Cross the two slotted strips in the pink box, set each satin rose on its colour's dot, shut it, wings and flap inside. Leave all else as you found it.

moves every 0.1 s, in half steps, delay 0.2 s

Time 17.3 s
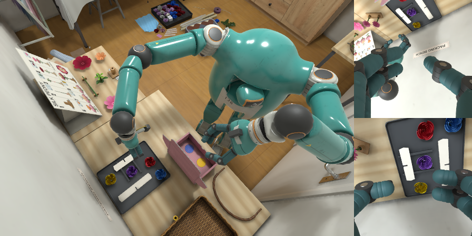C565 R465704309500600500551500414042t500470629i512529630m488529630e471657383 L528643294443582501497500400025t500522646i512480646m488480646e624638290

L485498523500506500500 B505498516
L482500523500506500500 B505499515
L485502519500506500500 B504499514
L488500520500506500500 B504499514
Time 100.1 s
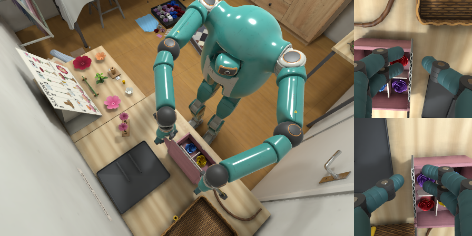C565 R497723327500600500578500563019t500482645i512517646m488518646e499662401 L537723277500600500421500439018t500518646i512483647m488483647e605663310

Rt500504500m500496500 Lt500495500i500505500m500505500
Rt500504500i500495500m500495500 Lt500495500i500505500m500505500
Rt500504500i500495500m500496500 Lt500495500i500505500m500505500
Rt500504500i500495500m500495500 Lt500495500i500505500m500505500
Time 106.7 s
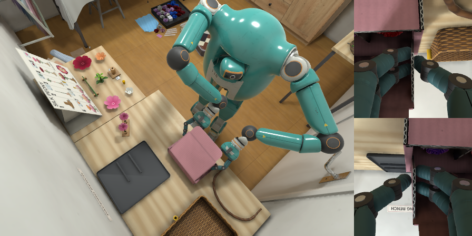C565 R524742338436556447567506426006t500488645i512512647m488511646e509662390 L553742301433555450556493418000t500507645i512492647m488493647e661685311

hold
hold
R506496503502500499500t500499500
R513492511503500496500
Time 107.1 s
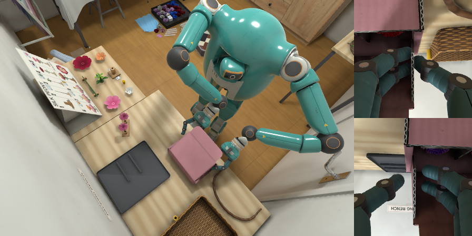C565 R524742337436556447567506426023t500480646i512520647m488519647e509662390 L553742301433555450556493418000t500507645i512492647m488493647e661685311

R522486520507500492500
R526480529511500487500
R512480541513500482500
R492484549514500479500
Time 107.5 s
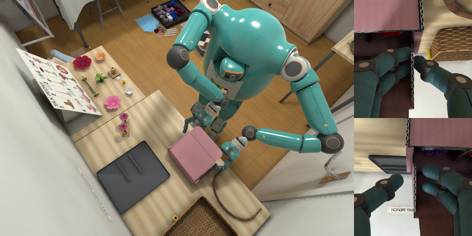C565 R528740341438561449567506426023t500479645i512520647m488520647e507659391 L553742301433555450556493418000t500507645i512492647m488493647e661685311

R469484557516504478500
R454484560513510477500t500497500i500503500m500504500e429468555
R461474543507524474500t500488500i500512500m500512500e442468553
R476458519503538471500t500480500i500520500m500520500
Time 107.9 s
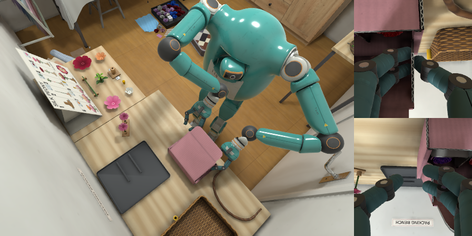C565 R525736353448574458566504425024t500479645i512520647m488520647e493653400 L553742301433555450556493418000t500507645i512492647m488493647e661685311

R491448491501550468500t500480500i500520500m500520500
R503446467499556467500
R515444447499558467500
R524446433499558467500
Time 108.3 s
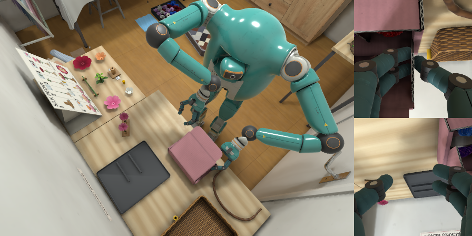C565 R521727355457586474540492409061t500460646i512538647m488538647e487648407 L553742301433555450556493418000t500507645i512492647m488493647e661685311

R530452424498558470500
R534460417499556471500
R536470414500556473500e561506453
R535480415501558475500
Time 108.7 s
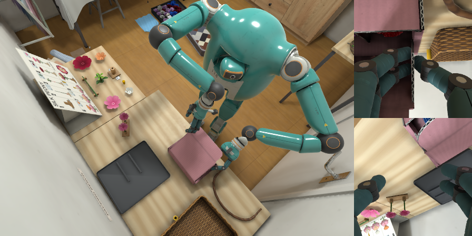C565 R527715341471595489494487401069t500456645i512542647m488543647e495649400 L553742301434555450557493418000t500507645i512492647m488493647e661685311

R532490423501558477500
R530504431502556479500
R523518443502554479500
R515528459501552479500
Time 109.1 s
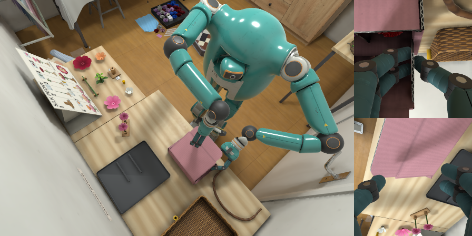C565 R535712323488599500451494413069t500456645i512542647m488543647e512653389 L553742301433555450556493418000t500507645i512492647m488493647e661685311

R507526474499540485500
R502520486500526491500
R501512493500512496500
hold
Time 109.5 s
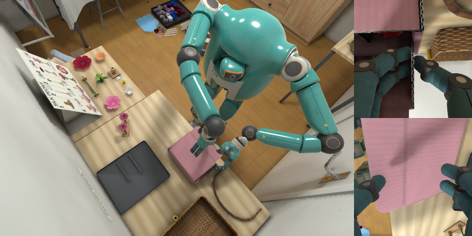C565 R539717316503600503424504435069t500456645i512542647m488543647e520659386 L553742301433555450556493418000t500507645i512492647m488493647e661685311

R500500500500500500500
hold
Li500514493m500510495
R502506504500502500500
R504510507500504500500
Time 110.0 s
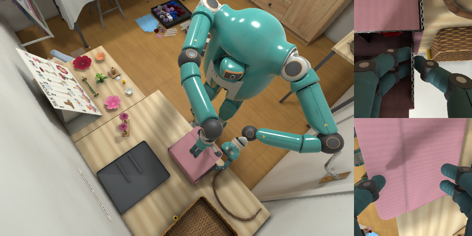C565 R539718315504600504422505437069t500456645i512542647m488543647e520660386 L553742301433555450556493418000t500507645i512492647m488493647e661685311

R505512509500504500500
R505510509500504500500 Lt500489494i500511495m500508496
R503506505500504500500 Lt500496498i500504498m500503499
Lt500501500i500499500m500499500
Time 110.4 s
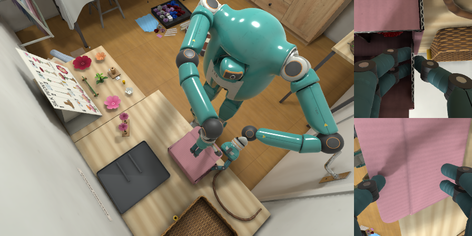C565 R540720317504600503420505440069t500456645i512542647m488543647e517661387 L553742301433555450556493418000t500507645i512492647m488493646e661685311

Lt500502500i500498500m500498500
Lt500503500i500497500m500497500
Lt500504500i500496500m500496500
Lt500511500i500489500m500489500
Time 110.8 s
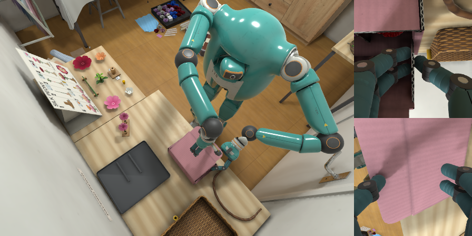C565 R540721317504600503420505440069t500456645i512542647m488543647e517661387 L553742301434555450556493418002t500510646i512490647m488491646e661685311

Li500491500
hold
hold
Rt500499500
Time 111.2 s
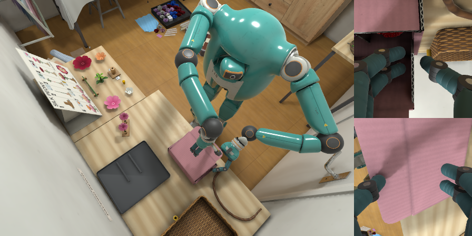C565 R540721317504600503420505440069t500456645i512542647m488543647e517661387 L553742301434555450556493418022t500520646i512481647m488481646e661685311

L506496503502500499500
L514492509503500496500
L524484517507500492500
R500502500 L534480518510500488500
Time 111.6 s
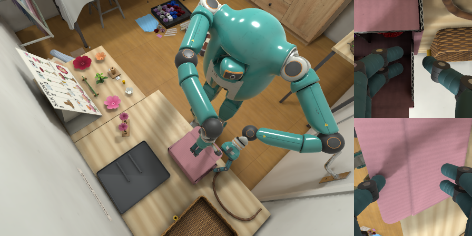C565 R540721317504600503420505440069t500456645i512542647m488543647e517661387 L555742302434556450556493418024t500521646i512480647m488480647e662684311

L543480500513500482500
L547484478516500478500
L544486450517502480500
L539490428519504484500t500496500i500504500m500503500
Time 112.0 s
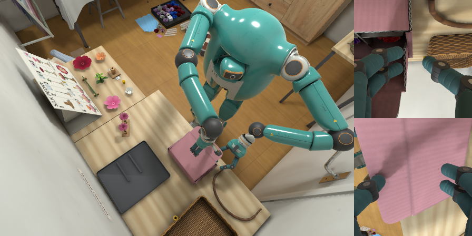C565 R540721317504600503420505440069t500456645i512542647m488543647e517661387 L564738302442569456555494417024t500521646i512480647m488480647e667672311

L509490421519510488500t500495500i500506500m500505500
L474486423521516493500t500495500
L438484437523520497500t500499500i500501500m500501500
L407482456525524501500t500494498i500504499m500504499
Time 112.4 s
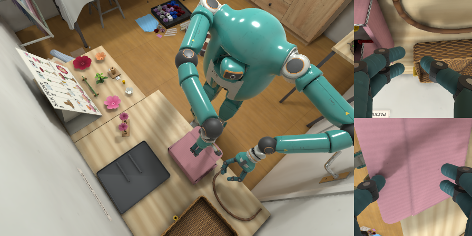C565 R540721317504600503420505440070t500456645i512542647m488543647e517661387 L566736286447579471549500413015t500517646i512484647m488483647e666661311

L388488479526528502500t500499500i500501500m500502500
L381494496526528502500
L384504510528530501500
L390514518529534503500
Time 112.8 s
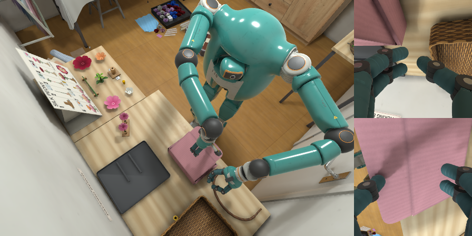C565 R540721317504600503420505440070t500456645i512542647m488543647e517661387 L543733281443582497531518406011t500514645i512486647m488486646e646666305

L407524521527532504500
L435534518524528503500
L452540516520526503500
L470544516517520502500
